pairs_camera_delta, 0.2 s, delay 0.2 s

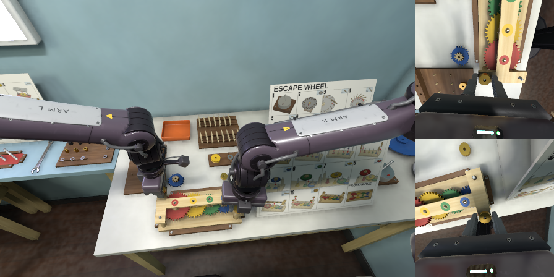R 93 209 575, 0 66 75, 100 4 -3, 32. L -149 163 615, 0 66 75, 2 75 -66, 32. Base. Head -6 49. Camera 667, 0 -66 -75

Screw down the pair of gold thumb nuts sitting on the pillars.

R: position x=-1 y=+0 z=-1 rotation rx=-0.1 ry=-35.5 rz=-40.8 | L: position x=-1 y=+0 z=+1 rotation rx=+0.3 ry=-35.9 rz=-41.4 | base forward=+0 left=+0 turn_left=+0.0
